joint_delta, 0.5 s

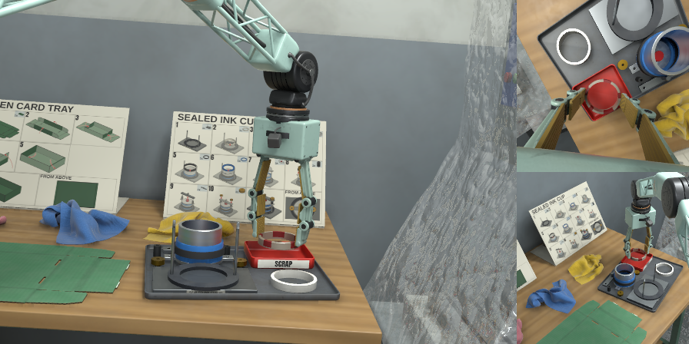R joints 41 64 54 0 61 -11, 816 -681 71, 0 -1 -100, 49 87 -1, 89. Torso joints 143. Camera -554 -596 451, 98 -2 -18, -1 -100 7

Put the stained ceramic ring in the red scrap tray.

R503515507508478488491
